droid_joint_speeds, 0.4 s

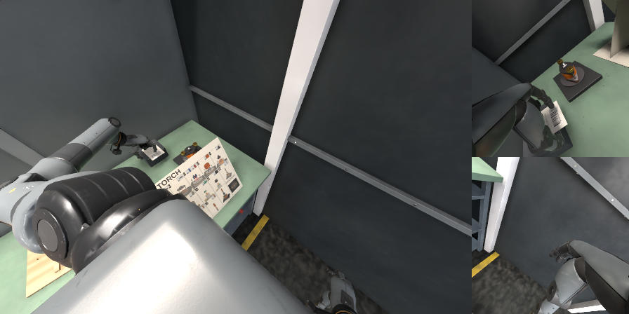R joints -47 17 -27 123 -21 -39 29, 292 -200 834, 1 1 -100, 100 0 1, 96, tips 17 -13 122, 29 106 123, 6 107 125, -18 107 121. L joints -42 57 35 76 102 -53 -57, 214 728 924, -1 0 -100, -100 0 1, 34, tips 17 -12 124, 27 -81 125, 6 -44 75, -13 -40 66. Torso joints 795. Base. Head 40 52. Camera 110 49 1544, 48 40 -78, 64 -77 0

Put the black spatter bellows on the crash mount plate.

[0.01, 0.00, 0.00, -0.01, 0.01, -0.01, 0.00, 0.00, 0.000, 0.000, 0.000, 0.000, 0.000, 0.000, 0.000, 0.000, 0.000, 0.000, 0.000, 0.000, 0.01, 0.01, -0.01, 0.00, -0.01, 0.00, 0.01, 0.65, 0.000, 0.000, 0.000, 0.000, 0.000, 0.000, 0.000, 0.000, 0.000, 0.000, 0.000, 0.000, 0.000, -0.286, 0.000, 0.000, 0.00, 0.00]
